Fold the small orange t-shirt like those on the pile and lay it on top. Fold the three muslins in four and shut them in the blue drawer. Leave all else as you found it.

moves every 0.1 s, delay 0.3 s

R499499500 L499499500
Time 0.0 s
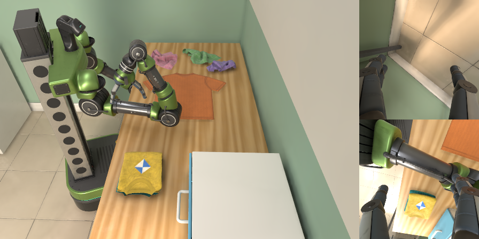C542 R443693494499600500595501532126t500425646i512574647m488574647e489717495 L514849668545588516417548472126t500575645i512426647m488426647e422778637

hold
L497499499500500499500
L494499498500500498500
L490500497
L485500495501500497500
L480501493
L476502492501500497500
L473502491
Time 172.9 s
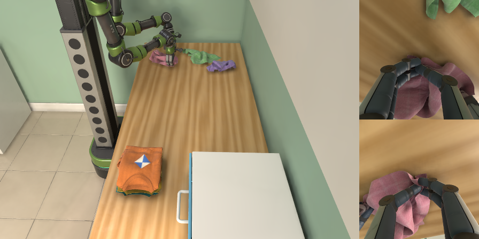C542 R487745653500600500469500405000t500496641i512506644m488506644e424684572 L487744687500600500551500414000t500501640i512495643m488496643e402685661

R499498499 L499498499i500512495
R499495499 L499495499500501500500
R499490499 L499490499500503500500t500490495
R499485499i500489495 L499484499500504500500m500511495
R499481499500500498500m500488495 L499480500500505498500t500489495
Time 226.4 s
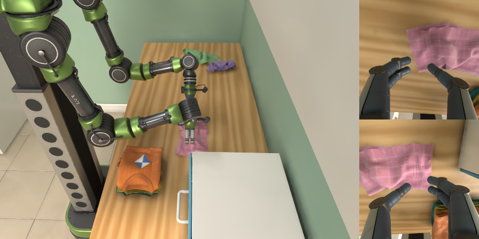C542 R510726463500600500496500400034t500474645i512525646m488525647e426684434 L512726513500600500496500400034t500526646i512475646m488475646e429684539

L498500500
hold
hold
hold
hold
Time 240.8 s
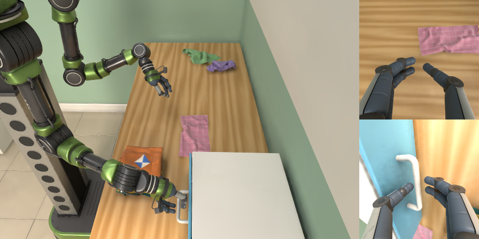C542 R498728378543590498410543503022t500480646i512519646m488519646e384686425 L485710526556583498486507401015t500517645i512484646m488484646e373685535

Rt500500499i500495500m500496500
Rt500500499m500496500
Ri500495500m500496500
Ri500495500m500495500
Ri500495500m500495500
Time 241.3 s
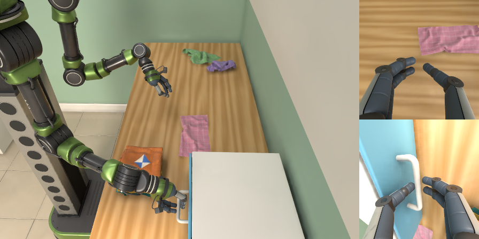C542 R498728378543590498410543503014t500483646i512514646m488514646e384686425 L485710526556583498486507401015t500517645i512484646m488484646e373685535

Ri500495500m500495500
Ri500495500m500495500
Ri500499500m500499500
Rt500509497i500494497m500494497
Rt500518492i500487493m500488493
Rt500523488i500483490m500484491
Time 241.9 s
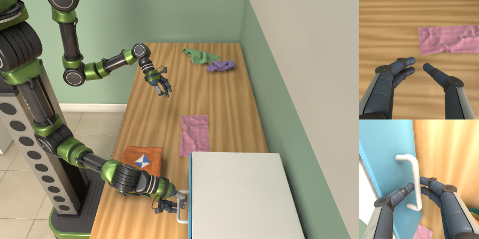C542 R498728378543590498410543503009t500482645i512508647m488508647e384686425 L485710526556583498486507401015t500517645i512484646m488484646e373685535

Rt500522489i500483491
Rt500521490m500484492
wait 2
R496498501
R494498501
R490498501
R486498501
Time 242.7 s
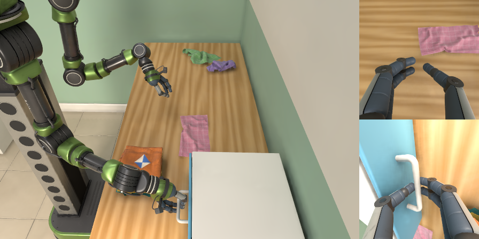C542 R498729378543590498410543503004t500485644i512506646m488507646e384686425 L485710526556583498486507401015t500517645i512484646m488484646e373685535

R482498501
R480498501
R479498501
R478498501
R477498501
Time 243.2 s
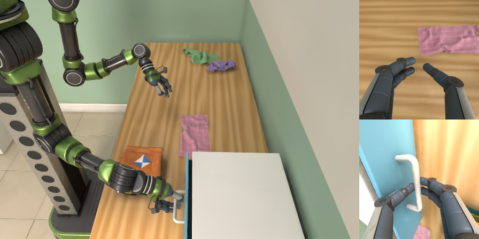C542 R494729378543590498410543503004t500485644i512506646m488507646e382686427 L485710526556583498486507401015t500517645i512484646m488484646e373685535

R477498501
R477498501
R477498501
R478498501
R478498501
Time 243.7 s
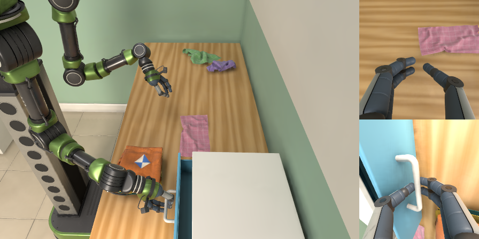C542 R486729379543590498410543503004t500485644i512506646m488507646e376686431 L485710526556583498486507401015t500517645i512484646m488484646e373685535

R480498501
R481498501
R485498501
R489498500
hold
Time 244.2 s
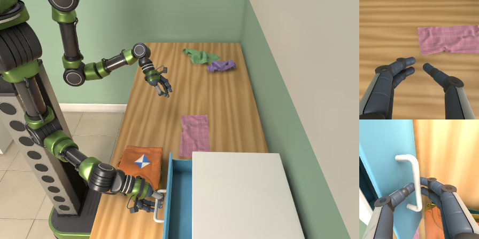C542 R477729379543590498410543503004t500485644i512506646m488507646e371685436 L485710526556583498486507401015t500517645i512484646m488484646e373685535

hold
R498498500
hold
hold
R497498500
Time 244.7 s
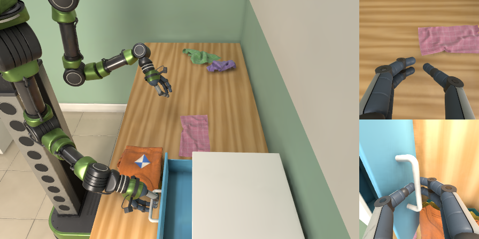C542 R473729379543590498410543503004t500485644i512506646m488507646e369684439 L485710526556583498486507401015t500517645i512484646m488484646e373685535

R496498500
R495498500
R494498500
R494498500
R494498500
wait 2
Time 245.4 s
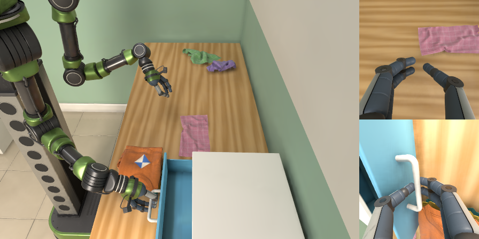C542 R472729379543590498410543503004t500485644i512506646m488507646e369684439 L485710526556583498486507401015t500517645i512484646m488484646e373685535

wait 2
Rt500510496i500491496m500492496
R498498500t500499500i500499500m500499500
Rt500499500i500501500m500501500
R498499500t500498500i500503500m500503500
Rt500497500i500504500m500504500
Rt500495500i500509500m500510500
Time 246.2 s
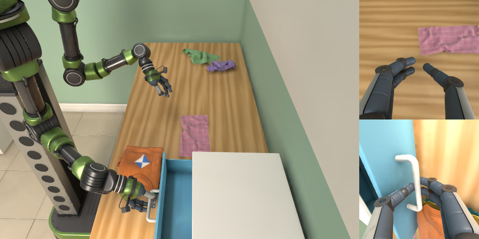C542 R471728379543590498410543503006t500484644i512507646m488507646e368684440 L485710526556583498486507401015t500517645i512484646m488484646e373685535

Rt500494500i500509500
Rt500497500
Rt500501500i500504500
Rt500504500
Rt500503501
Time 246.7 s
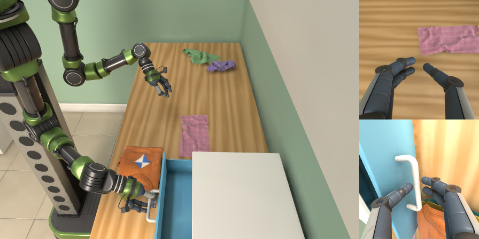C542 R471728379543590498410543503020t500478645i512515646m488515646e368684440 L485710526556583498486507401015t500517645i512484646m488484646e373685535

hold
R498497500
R495495500
R492488500
R488480500
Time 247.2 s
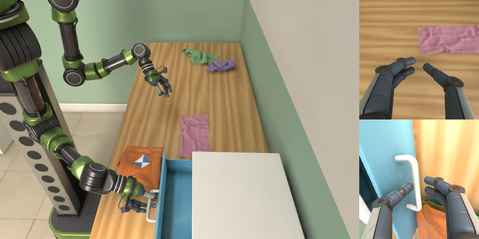C542 R471728379543590498410543503022t500480645i512519646m488518646e368684440 L485710526556583498486507401015t500517645i512484646m488484646e373685535

R489471502499498500500t500496500i500504500m500505500
R495463505498495501500
R504459509496491502500t500497500
R512459512495489502500
R518463514494487502500t500495500i500506500m500505500
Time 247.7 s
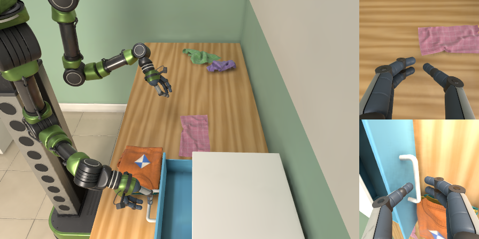C542 R468721379544590498410544502025t500478646i512520646m488520646e367683442 L485710526556583498486507401015t500517645i512484646m488484646e373685535

R521468517494486502500
R522474518493484503500
R522479519493482503500
R521483520493481503500
R521485521493481502500
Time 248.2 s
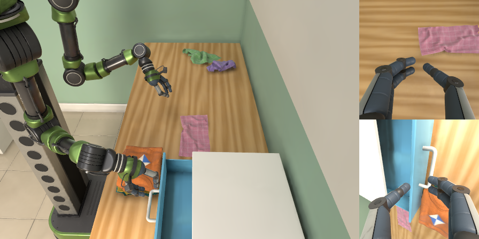C542 R474706385541591498410540483037t500472646i512527647m488527646e370685437 L485710526556583498486507401015t500517645i512484646m488484646e373685535

R521488522493481502500
R521489523493480503500
R521491523493481503500
R519493522494483502500
R516496519495486502500
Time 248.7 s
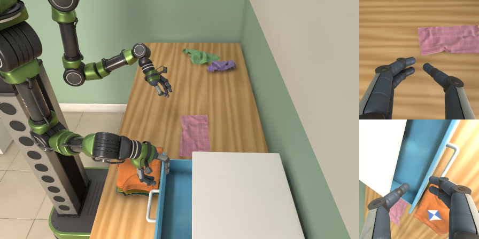C542 R482700392538593499416534458039t500471646i512528647m488528646e379686429 L485710526556583498486507401015t500517645i512484646m488484646e373685535

R511498514496490501500
R507498509498494501500
R503499505499497500500
hold
hold
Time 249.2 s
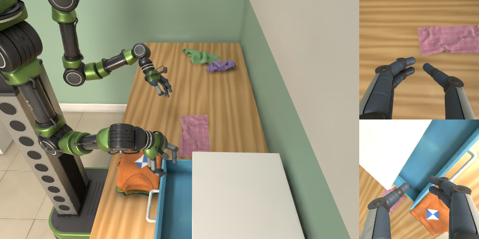C542 R490698401534594498427526437039t500471646i512528647m488528646e387686424 L485710526556583498486507401015t500517645i512484646m488484646e373685535

hold
R500499505500498500500t500496500i500504500m500504500
R502499511499496501500t500495500i500505500m500505500
R507500523498492503500
R511501534497489504500
R515503545496485505500
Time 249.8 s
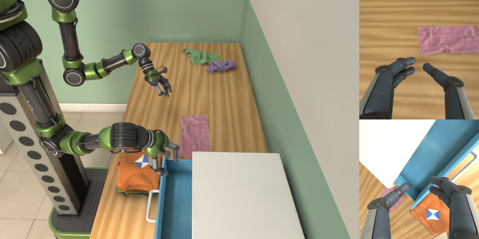C542 R491698403534594499429525435043t500469646i512530647m488529646e388686424 L485710526556583498486507401015t500517645i512484646m488484646e373685535

R517505552496483506500
R519506557495481506500
R519508558495481507500
R519509559495481507500
R518510559496481507500
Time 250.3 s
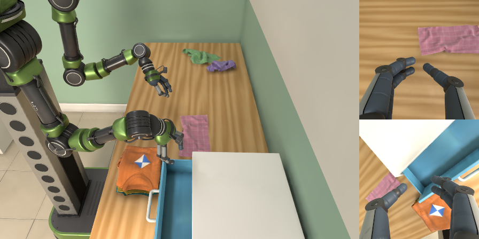C542 R497699418528596500441517421049t500466646i512533647m488532646e394685423 L485710526556583498486507401015t500517645i512484646m488484646e373685535

R518512558497482507500
R517514557498484506500
R517517556499486506500
R517520556499487506500
R516523555499487507500
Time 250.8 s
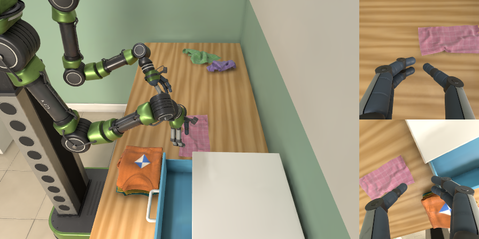C542 R505704443518598499463506407049t500466646i512533647m488532646e407683426 L485710526556583498486507401015t500517645i512484646m488484646e373685535

R516526554499486507500
R515529552500486507500
R514532550500487506500
R512536546500490505500
R509540543499492503500
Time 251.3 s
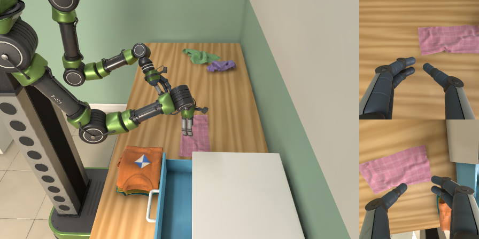C542 R512714466508600499481501402049t500466646i512533647m488532646e421678433 L485710526556583498486507401015t500517645i512484646m488484646e373685535

R507541536499495502500
R505538530499496501500
R504530520500498501500
R502521513
R501515506
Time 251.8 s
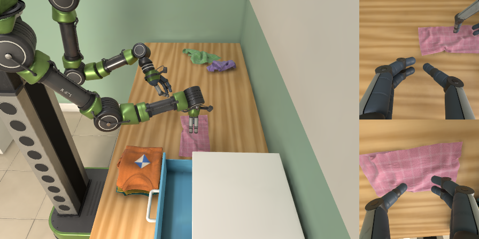C542 R517730484501600498494498400049t500466646i512533647m488532646e432671441 L485710526556583498486507401015t500517645i512484646m488484646e373685535

R499513503
R499514501500499500500
R499515500
R499515499
R499513499
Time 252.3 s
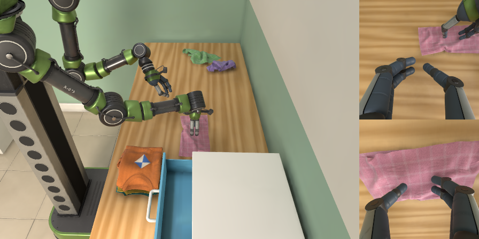C542 R518739489500600498496498400049t500466646i512533647m488532646e437667444 L485710526556583498486507401015t500517645i512484646m488484646e373685535

R499508499
hold
hold
hold
Rt500501500
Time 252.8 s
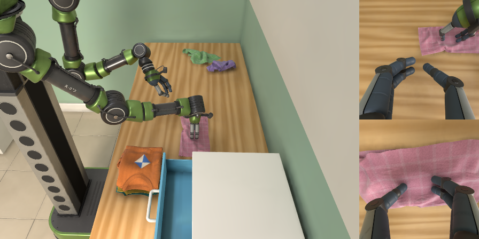C542 R518744489500600498497498400049t500466646i512533647m488532646e438666445 L485710526556583498486507401015t500517645i512484646m488484646e373685535

Rt500506499i500496500m500496500
Rt500514496i500490498m500490498
Rt500522493i500483496m500483496
Rt500523492i500481495m500482495
Rt500517494i500485496m500485496
Rt500508499i500491499m500491499
Rt500486508i500507505m500507505
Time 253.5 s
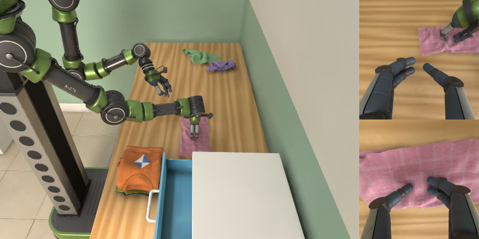C542 R518744489500600498497498400021t500483641i512521644m488521644e438666445 L485710526556583498486507401015t500517645i512484646m488484646e373685535

R500499500499500500500t500484508i500510505
Rt500490505i500507503m500507503
Rt500497502i500501501m500501501
Rt500502500i500498500m500498500
Rt500508497i500493498m500493498
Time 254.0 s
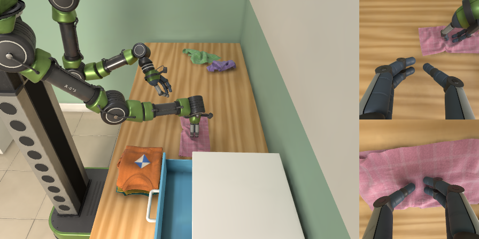C542 R518744489500600498497498400019t500481645i512518646m488518646e438666445 L485710526556583498486507401015t500517645i512484646m488484646e373685535

R499500500499500500500t500516493i500487495m500487495
Rt500520490i500483493m500484493
Rt500496503i500501502m500502502
R499499499499500499500t500493506i500504504m500504504
R499499499498500500500i500503504m500504504
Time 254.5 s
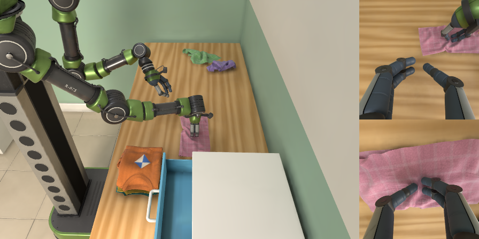C542 R518744489500600497497497400001t500492641i512510643m488510643e439665445 L485710526556583498486507401015t500517645i512484646m488484646e373685535

Rt500500503i500499502m500499502
Rt500503501i500496501m500497501
Rt500504500i500495500m500496500
Rt500505500i500494500m500495500
Rt500505500i500494500m500495500
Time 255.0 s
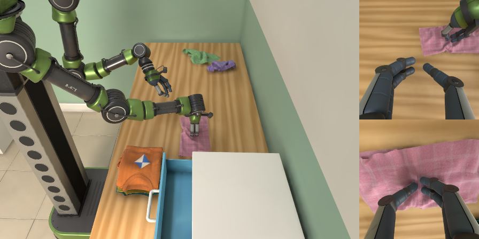C542 R518744489500600495497495400003t500489645i512510647m488510647e439665446 L485710526556583498486507401015t500517645i512484646m488484646e373685535

Rt500505500i500494499m500495500
Rt500506500i500494499m500494500
R499499500t500506497i500493497m500495498
Rt500515492i500486494m500488494
R499500499t500523486i500479489m500481490
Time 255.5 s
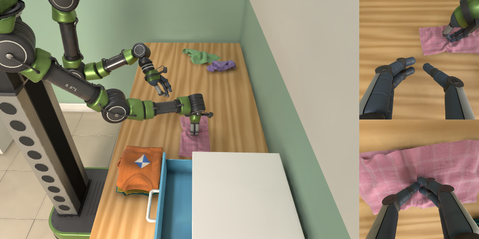C542 R518744489500600495497495400000t500494646i512505648m488506648e439665446 L485710526556583498486507401015t500517645i512484646m488484646e373685535

Rt500525485i500478488m500480489
Rt500524486i500479489m500481490
hold
hold
hold
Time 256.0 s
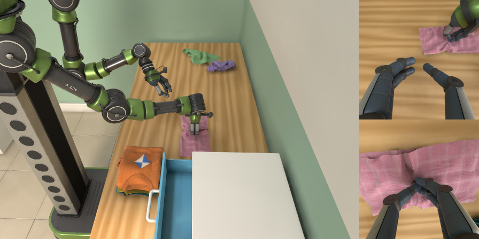C542 R518744489500600495497495400000t500496645i512502647m488503647e439665446 L485710526556583498486507401015t500517645i512484646m488484646e373685535

R499495499501500500500
R499490499503500499500t500522487i500481490
R499487499t500509493i500494495m500494495
R499487499t500486500i500515501m500516500
R499490499502500500500t500467501i500538501m500530500
Rt500467502i500533501m500529501
Rt500475500m500523500
